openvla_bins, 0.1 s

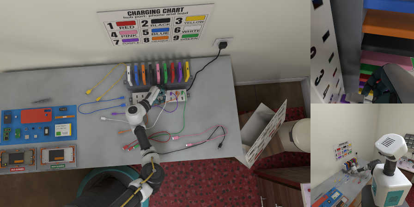R 62 -48 1220, 86 2 51, 1 -100 3, 4, tips 19 33 106, 18 60 108, 6 45 62, -10 43 56, -22 42 51. Base. Camera 2091, -1 -17 -99

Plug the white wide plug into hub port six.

128 127 131 126 125 123 0 128 128 128 128 128 128 128 128 128 128 128 128 128 128 128 128 128 128
